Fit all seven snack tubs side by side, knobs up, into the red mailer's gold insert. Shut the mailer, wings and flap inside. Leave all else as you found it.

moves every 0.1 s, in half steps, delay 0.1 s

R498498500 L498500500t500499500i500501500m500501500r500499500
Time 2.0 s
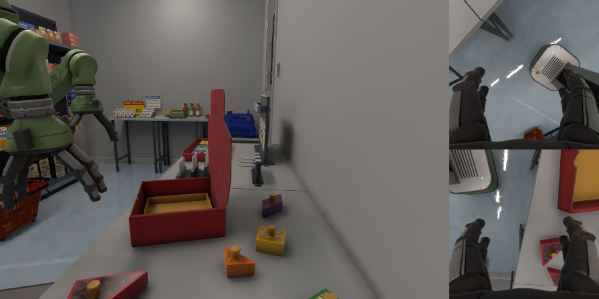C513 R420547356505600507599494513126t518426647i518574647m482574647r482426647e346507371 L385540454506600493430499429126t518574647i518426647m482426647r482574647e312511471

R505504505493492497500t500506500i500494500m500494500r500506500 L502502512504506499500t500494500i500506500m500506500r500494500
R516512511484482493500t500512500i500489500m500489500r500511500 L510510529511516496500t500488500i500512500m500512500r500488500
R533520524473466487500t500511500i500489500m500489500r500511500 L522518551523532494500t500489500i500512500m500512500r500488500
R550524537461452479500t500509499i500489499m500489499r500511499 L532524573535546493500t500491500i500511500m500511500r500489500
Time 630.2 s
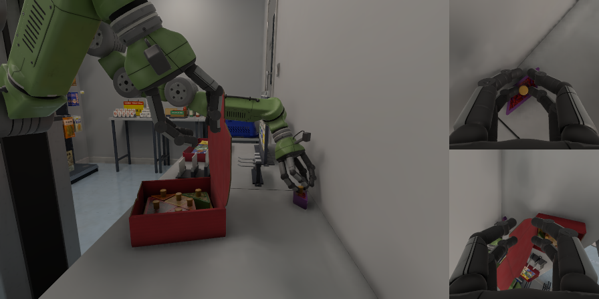C513 R489514346544585530415550483024t518480646i518520647m482520647r482480646e407507356 L558567421533582454419500442005t518511646i518491647m482483647r482515647e462499460

Lt500496500i500505500
Lt500496500
Li500501500
Lt500497498i500506497m500505498r500495498
Lt500498498i500506497
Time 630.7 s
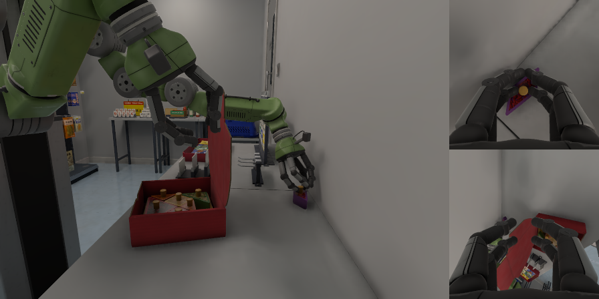C513 R489514346544585530415550483024t518480646i518520647m482520647r482480646e407507356 L558567421533582454419500442000t518507647i518494647m482483646r482515646e462499460

L498496500t500497499i500507497m500506499r500494499
L496484499500504500500t500497499
L492470491500512500500r500495499
L481468475500524500500
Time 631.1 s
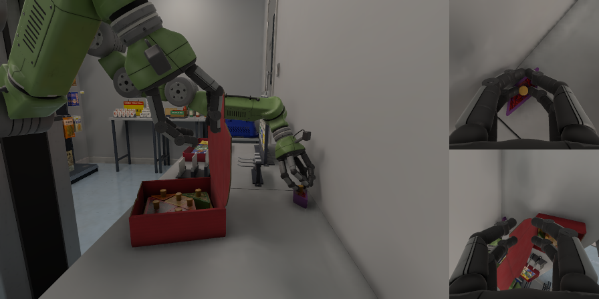C513 R490514346544585530415550483024t518480646i518520647m482520647r482480646e407507356 L558565421532582453417500444000t518507647i518495647m482484646r482514647e462499460

L469472457500532500500
L464484452500538500500
L469492455500540500500i500505498
L466504454500538500500
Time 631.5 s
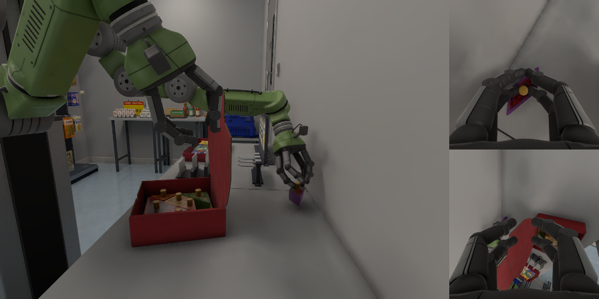C513 R489514346544585530415550483024t518480646i518520647m482520647r482480646e407507356 L552561412521582447407500464000t518507647i518495647m482484647r482514647e463496458

L466512454500534500500
L471524465500526500500
L482526479498514500500
L488520492e507514495
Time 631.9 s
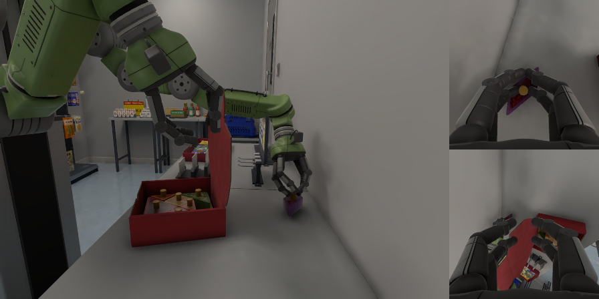C513 R489514346544585530415550483024t518480646i518520647m482520647r482480646e407507356 L546565404508582444401500486000t518507646i518495647m482484647r482514647e467493454

L496506499500502500500t500498499
hold
L496496503
Li500504498
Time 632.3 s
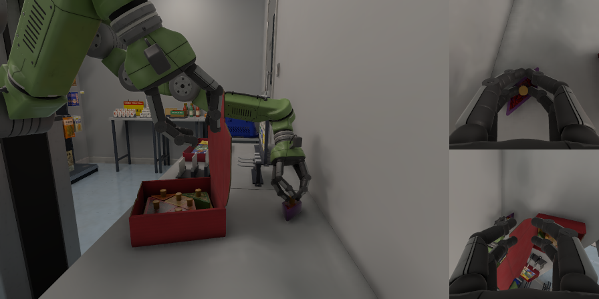C513 R489514346544585530415550483024t518480646i518520647m482520647r482480646e407507356 L546567403507582444401500487000t518508647i518495647m482484647r482514647e468495453

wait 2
Lt500501499i500499499m500503499r500498499
Lt500508500i500490500m500499500r500503500
Lt500513500i500485500m500496500r500506500
Li500486501m500496500
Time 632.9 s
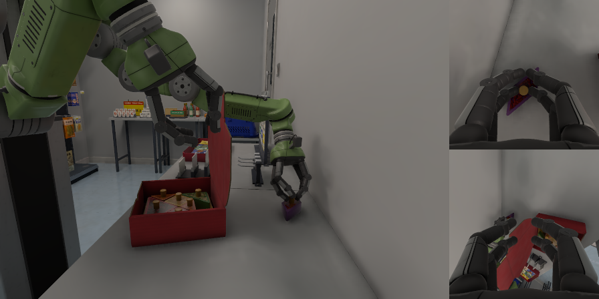C513 R489514346544585530415550483024t518480646i518520647m482520647r482480646e407507356 L546567403507582444401500487005t518512646i518491646m482484647r482516647e468495453

Lr500504500
L496498501
Li500499500
L496496501t500499500
L496484501
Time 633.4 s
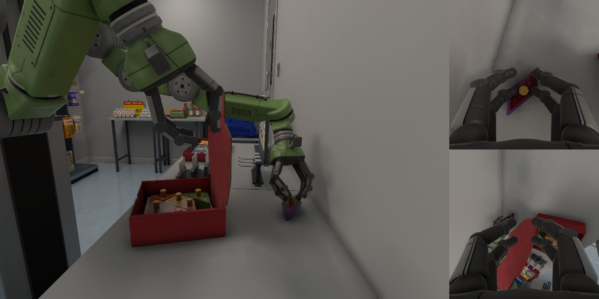C513 R489514346544585530415550483024t518480646i518520647m482520647r482480646e407507356 L546567403507582444401500487026t518521646i518480647m482480647r482520647e468495453

L496470499
L495456493496500499500
L491454487492502500500
L494466499490504500500
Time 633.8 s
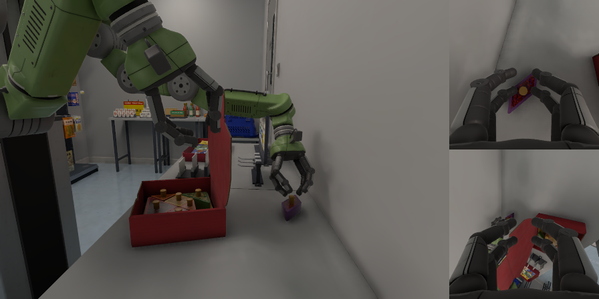C513 R489514346544585530415550483024t518480646i518520647m482520647r482480646e407507356 L546562402508582443401500487024t518520646i518480647m482480647r482520647e466495453

L500484512485504499500
L503504516485502499500
L500514512487502498500
L497512507
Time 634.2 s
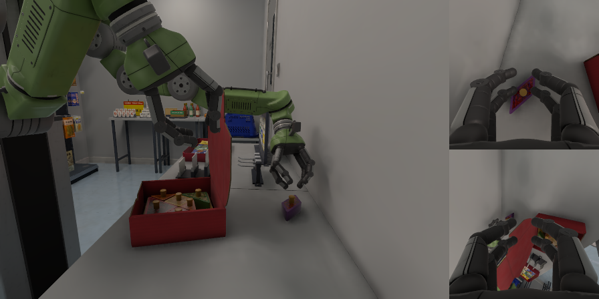C513 R489514346544585530415550483024t518480646i518520647m482520647r482480646e407507356 L546558403507576436401500489024t518520646i518480647m482480647r482520647e466495456

hold
hold
L496512499
L496528499
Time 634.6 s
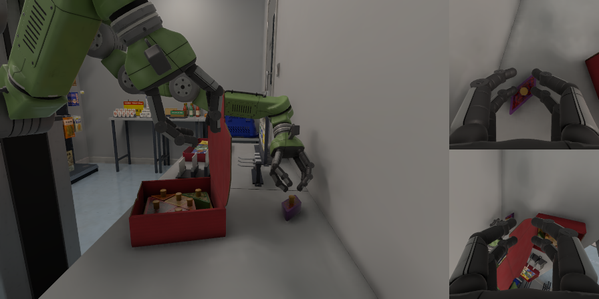C513 R489514346544585530415550483024t518480646i518520647m482520647r482480646e407507356 L546560403507574433401500490024t518520646i518480647m482480647r482520647e467495457

L498534498
L498528500
L496516501
hold
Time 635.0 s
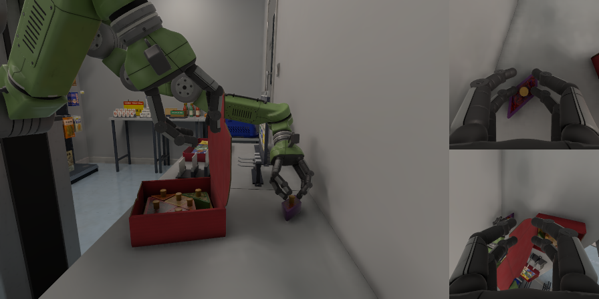C513 R490514346544585530415550483024t518480646i518520647m482520647r482480646e407507356 L546566403507574433401500490024t518520646i518480647m482480647r482520647e468496456

hold
hold
Lt500498500i500503500m500503500r500497500
Lt500496500i500506500m500505500r500495500
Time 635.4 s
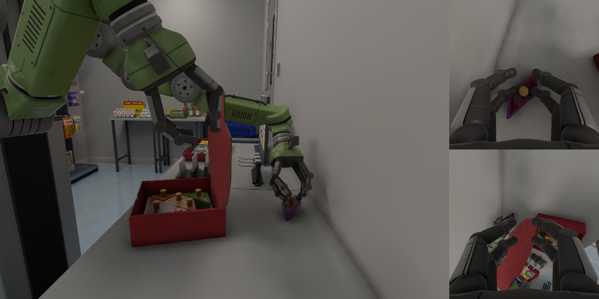C513 R489514346544585530415550483024t518480646i518520647m482520647r482480646e407507356 L546567403507574433401500490024t518520646i518480647m482480647r482520647e468496456

Lt500496500m500505500r500495500
Lt500496500i500506500m500505500r500495500
Lt500496500i500506500m500505500r500495500
Lt500496501i500506500m500501500r500499500
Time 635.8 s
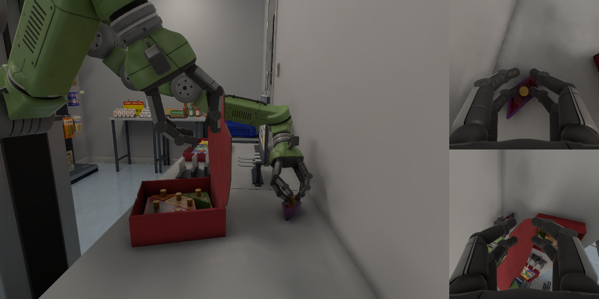C513 R489514346544585530415550483024t518480646i518520647m482520647r482480646e407507356 L546567403507574433401500490014t518516646i518485647m482485647r482516647e468496456

Lt500496500i500506499
Lt500495500i500506499
Lt500494500i500505500
Lt500495500i500504500
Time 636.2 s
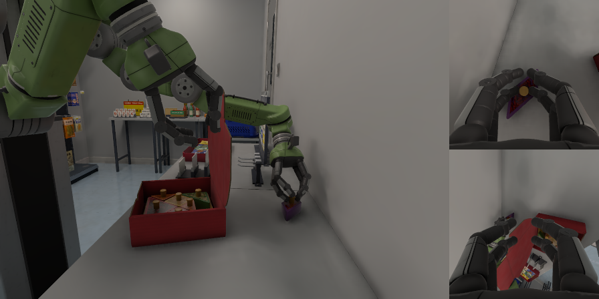C513 R489514346544585530415550483024t518480646i518520647m482520647r482480646e407507356 L546567403507574433401500490003t518511647i518492646m482485647r482516647e468496456

Li500501500m500502499r500498499
Lt500497498i500505497m500507497r500493497
L496494503
L495484505t500498498e493510504
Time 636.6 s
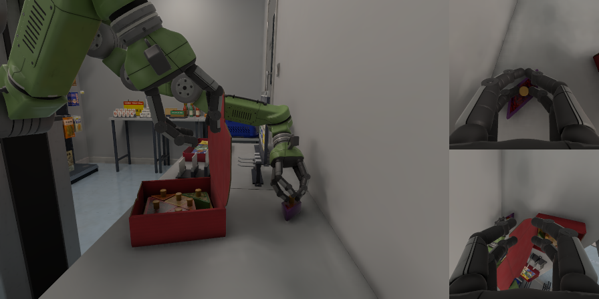C513 R489514346544585530415550483024t518480646i518520647m482520647r482480646e407507356 L546567403507574433401500490000t518507647i518494647m482485647r482515647e468496456

L494472511500496500500
L493470526500488500500
L490472543500478500500
L486480554500472500500
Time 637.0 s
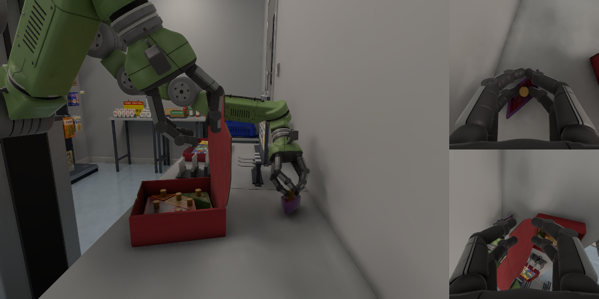C513 R490514346544585530415550483024t518480646i518520647m482520647r482480646e407507356 L546563406509574434401500486000t518508646i518495646m482486646r482514646e464500458

L485486558500468500500
L486496554498466500500
L488504551498464500500
L489512545500468500500
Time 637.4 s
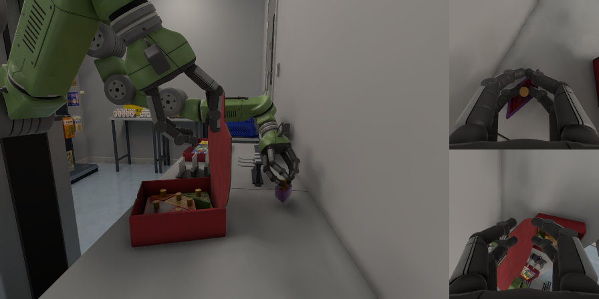C513 R489514346544585530415550483024t518480646i518520647m482520647r482480646e407507356 L543560417524574438407500464000t518508646i518495646m482486646r482514646e451508463

L489520539500472500500
L493526524500480500500
L494528511500488500500
L496516503500494498500
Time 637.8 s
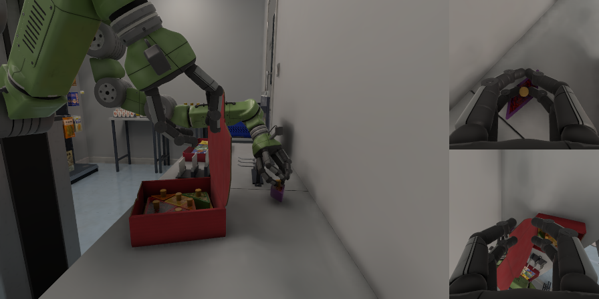C513 R489514346544585530415550483024t518480646i518520647m482520647r482480646e407507356 L542564425536574444416499446000t518508646i518495646m482486646r482514646e442514465

hold
hold
hold
L498498500
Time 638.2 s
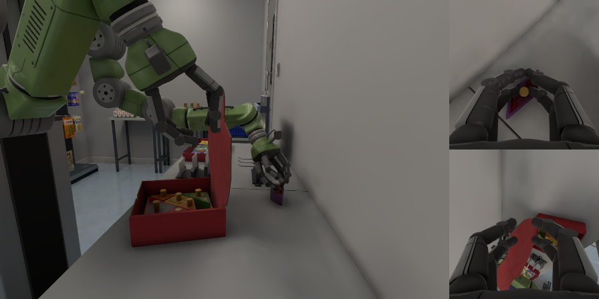C513 R489514346544585530415550483024t518480646i518520647m482520647r482480646e407507356 L542566426538574444418500443000t518508646i518495646m482486646r482514646e441516465

hold
hold
Lt500498499i500503499
hold
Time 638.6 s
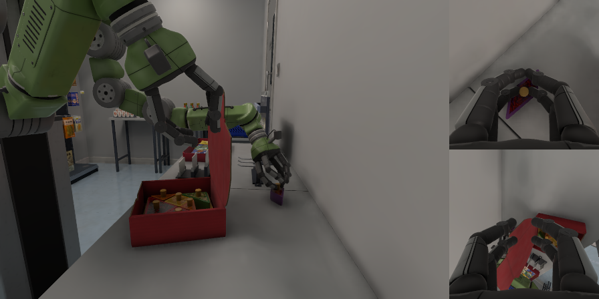C513 R489514346544585530415550483024t518480646i518520647m482520647r482480646e407507356 L542566426538574444417500444000t518508646i518495646m482486646r482514646e441516465

hold
hold
hold
R510490490503500495500t500494500i500506500m500506500r500494500 Lt500499499i500502499m500505499r500495499e504484499
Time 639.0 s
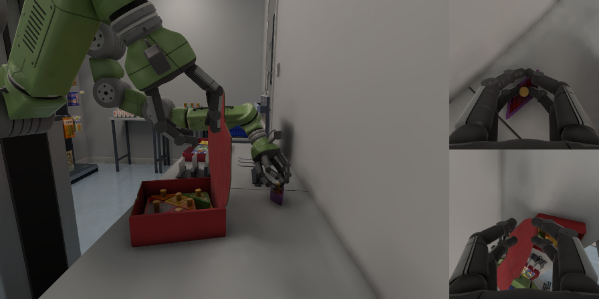C513 R489514346544585530415550483024t518480646i518520647m482520647r482480646e407507356 L542566426538574444417500444000t518508646i518495646m482486646r482514646e441516465

R524480475505500493500t500489500i500511500m500510500r500489500 L498494500t500504500i500495500m500500499r500499500
R542470457505500493500r500490500 L498482500t500510500i500488500m500496500r500504500
R555464446505500493500m500506500 L496470499t500511501i500486501m500494500r500505500
R562458443500500500500 L491456494502502502500r500506500
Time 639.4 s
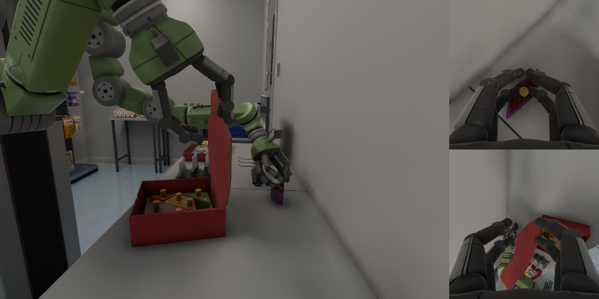C513 R495511341546583532417553484041t518471646i518528647m482528647r482471647e411505352 L542565426538574444418500443005t518512646i518491646m482485646r482515647e441513465

R560458443493500507500 L485454489505504503500r500504500
R546464456493500507500 L493470495509506506500r500501500
R531474469 L507488507514506509500
R513486485 L510506508514504509500
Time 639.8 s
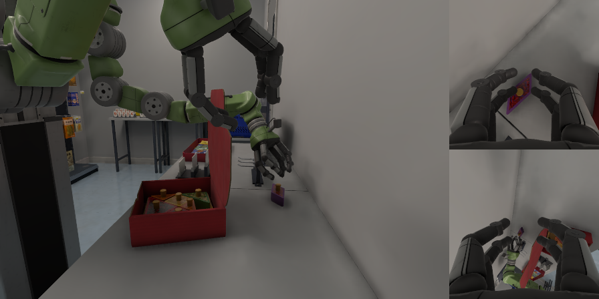C513 R507503330543584532415550483046t518469646i518531647m482530647r482469647e424493343 L540557424535577446416500445023t518519647i518481647m482480646r482520647e441510464

L505516505509502506500
R498498500498500498500 L498512502505502503500
hold
R496496503
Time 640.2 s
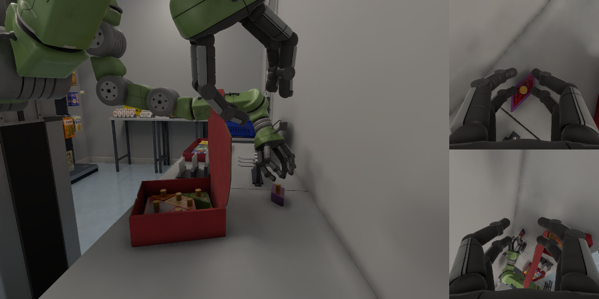C513 R509502328544585531415550482046t518469646i518531647m482531647r482469647e426491342 L542560425530582451415500447023t518520647i518480647m482480647r482520647e446507463

L498500500
L500502500
L500514500
L500528500
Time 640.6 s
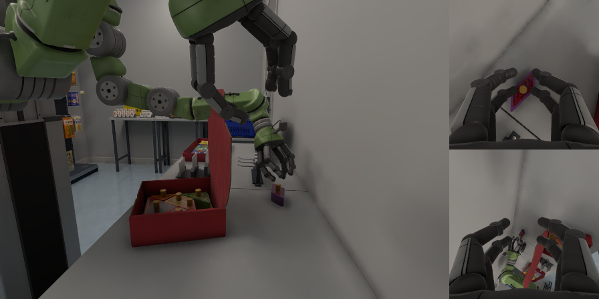C513 R509501328544585530415550482046t518469646i518531647m482531647r482469647e426491342 L542560425530582452415500448023t518520647i518480647m482480647r482520647e446507463

L500534500
L500530500
L498518500
hold
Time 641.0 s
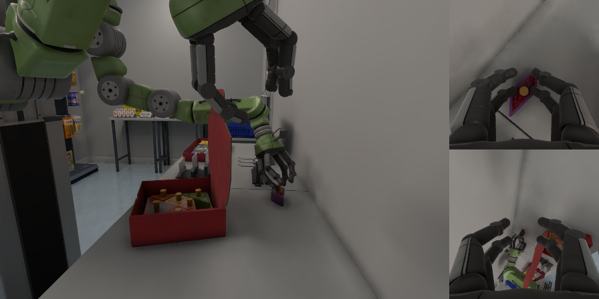C513 R509501328544585530415550482046t518469646i518531647m482531647r482469647e426491342 L542566425530582451415500448023t518520647i518480647m482480647r482520646e447509463

hold
Lt500496500i500503500m500503500r500497500
Lt500494500i500505500m500505500r500495500
Li500506500
Lt500494500i500506500m500505500r500495500
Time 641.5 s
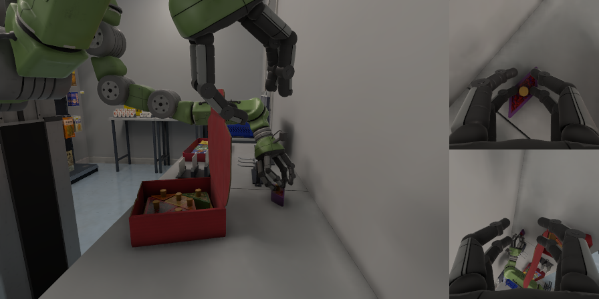C513 R509501328544585530415550482046t518469646i518531647m482531647r482469647e426491342 L542567425530582451415500448018t518516647i518482647m482482647r482518647e447509463

Lt500494500i500506500m500505500r500495500
Lt500494500i500506500m500505500r500495500
Lt500494500i500506500m500500499r500500499
Lt500495500i500506500
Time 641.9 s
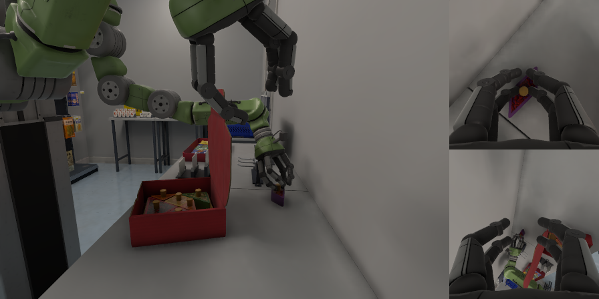C513 R509501328544585530415550482046t518469646i518531647m482531647r482469647e426491342 L542567425530582451415500448006t518510647i518488647m482485647r482514647e447509463

L498496502t500498499i500502499m500504499r500496499
L498478502t500496497i500506496m500510497r500490497
L496458501502498500500t500498498i500504497m500508498r500492498
L492448500507494496500
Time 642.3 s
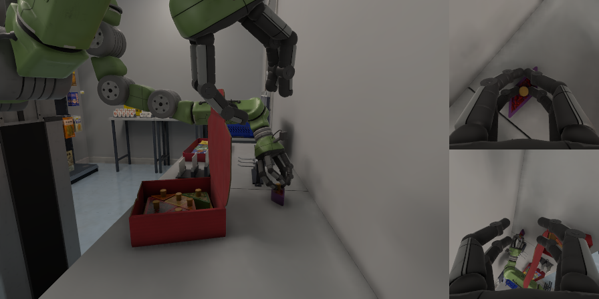C513 R509501328544585530415550482046t518469646i518531647m482531647r482469647e426491342 L542566425530582451415500447000t518506646i518493647m482486647r482514647e446509463

L485448499513492493500
L480444502515490493500
L475438509515488493500
Re504498499 L471432518515486493500e464500495
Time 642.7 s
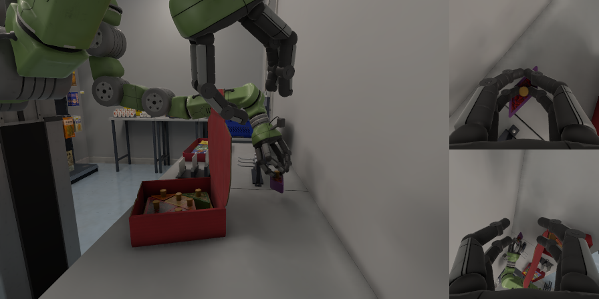C513 R509501328544585530415550482046t518469646i518531647m482531647r482469647e426491342 L540555425535584460418507443000t518506646i518493646m482486647r482513647e441508462

L462430526513484493500
L454422536513482491500
L445416544510480490500
L440416549508480488500
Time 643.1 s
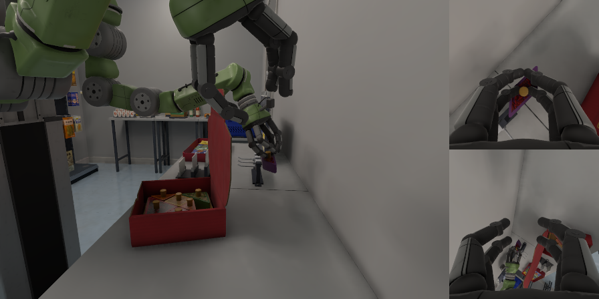C513 R509501328544585531415550482046t518469646i518531647m482531647r482469647e426491342 L533541431545585473426518435000t518506646i518493646m482486647r482513647e432507461

L437418553508480488500
L440424555506482491500
L441428553504484491500
L447440543503486493500
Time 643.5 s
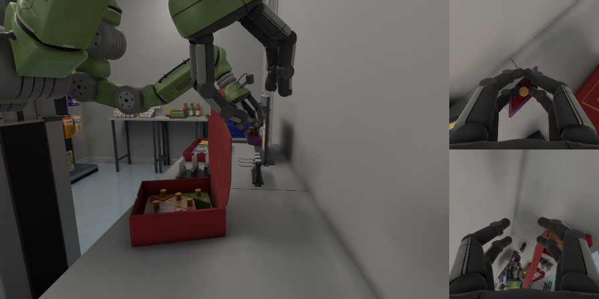C513 R509501328544585531415550482046t518469646i518531647m482531647r482469647e426491342 L522525440554582483437527428000t518506646i518493646m482486647r482513647e418506464

L451450532501488494500
L454456524499490494500
L452460516499492496500
L451462508499492496500
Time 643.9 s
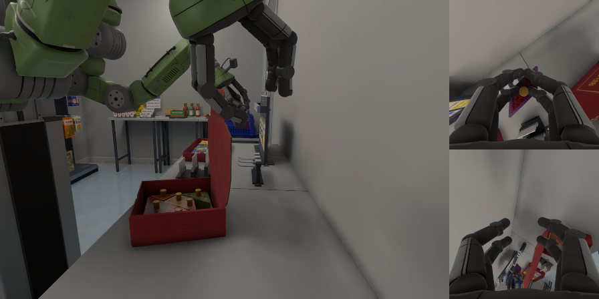C513 R509501328544585531415550482046t518469646i518531647m482531647r482469647e426491342 L511512449561579490446531422000t518506646i518493646m482486647r482513647e409506466

L447464500499492494500
L444464493497494495500
L442466487495494495500
L439468480493494497500
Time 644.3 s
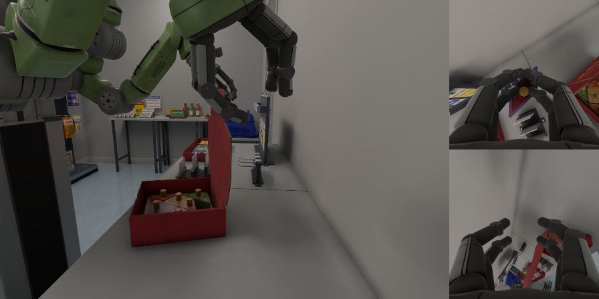C513 R509501328544585531415550482046t518469646i518531647m482531647r482469647e426491342 L500504449565576492452533418000t518506646i518493646m482486647r482513647e403507467

L437472472493496497500
L436474466491498498500
L437478460491498498500
L440484455489500498500
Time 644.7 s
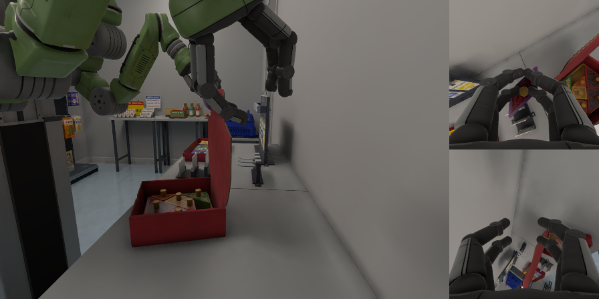C513 R509501328544585531415550482046t518469646i518531647m482531647r482469647e426491342 L490498445567573491456530416000t518506646i518493646m482486647r482513647e396508468

L446490454489502498500
L452496453488504500500
L457500449488506500500
L463504446488508502500
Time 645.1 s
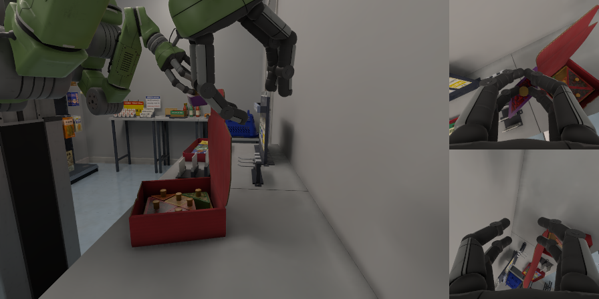C513 R509501328544585531415550482046t518469646i518531647m482531647r482469647e426491342 L477495434569571485456524413000t518506646i518493646m482486647r482513647e391508471

L467506445490508502500
L473510444490508502500
L478514441488510502500
L485520438488512502500
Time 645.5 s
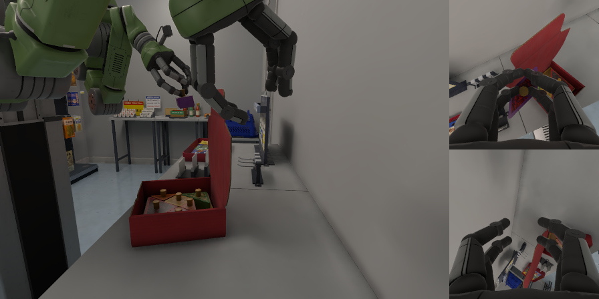C513 R509501328544585530415550482046t518469646i518531647m482531647r482469647e426491342 L470496422567570476452517414000t518506646i518493646m482486647r482513647e390508474

L491524433486514503500
L496528429486516503500
L504534428488518502500
L511540422488520502500
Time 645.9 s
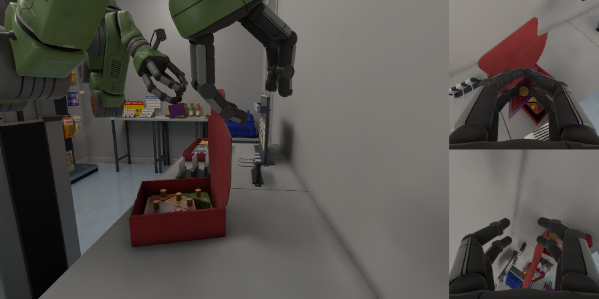C513 R509501328544585530415550482046t518469646i518531647m482531647r482469647e426491342 L468501407563569464444509418000t518506646i518493646m482486647r482513647e392511473

L518548415487522505500
L521554412487524505500
L524558414489526504500
L524560414491526504500
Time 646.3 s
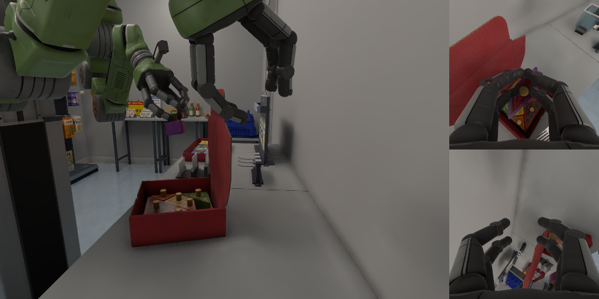C513 R509501328544585530415550482046t518469646i518531647m482531647r482469647e426491342 L471511389555567450432500427000t518506646i518493646m482486647r482513647e396514468

L524564416493524504500
L524568418495524503500
L523570420496524503500
L522570426500524502500
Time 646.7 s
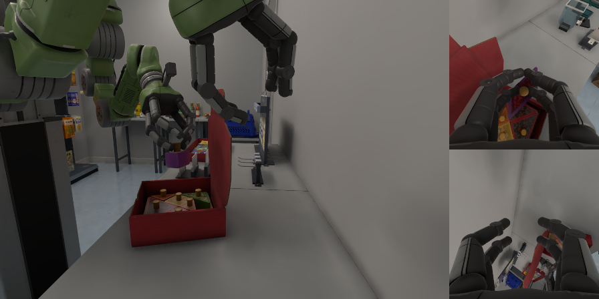C513 R509501328544585530415550482046t518469646i518531647m482531647r482469647e426491342 L476525370542566438420495440000t518506646i518493646m482486647r482513647e403518460

L519572433505522503500
L517568444507518503500
L513564454507514503500
L510562467509512502500
